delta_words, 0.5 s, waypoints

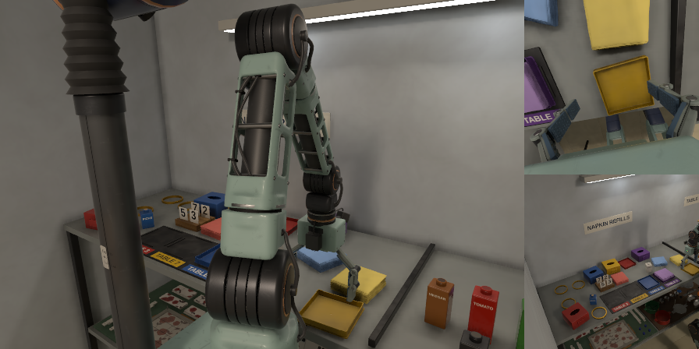R 124 508 780, 0 100 1, 84 0 -55, 138. Base. Camera 562, -1 27 96, 100 3 0

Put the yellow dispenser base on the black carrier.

R right 21 down 19 near 23 tipnear 1
